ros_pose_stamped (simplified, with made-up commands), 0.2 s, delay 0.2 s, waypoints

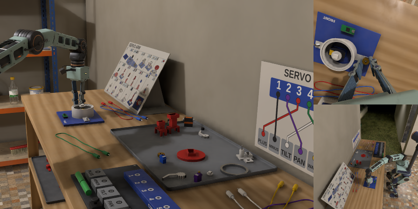R 517 487 48, -1 -1 -100, -53 85 0, 25. Base. Camera 95 -1374 540, 39 88 -25, 91 -40 1
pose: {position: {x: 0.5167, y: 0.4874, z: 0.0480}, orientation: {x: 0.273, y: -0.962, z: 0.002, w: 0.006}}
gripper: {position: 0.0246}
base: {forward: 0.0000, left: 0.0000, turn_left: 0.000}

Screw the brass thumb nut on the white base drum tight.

pose: {position: {x: 0.5171, y: 0.4869, z: 0.0489}, orientation: {x: -0.181, y: -0.984, z: 0.004, w: 0.001}}
gripper: {position: 0.0212}
base: {forward: -0.0005, left: 0.0000, turn_left: 0.000}
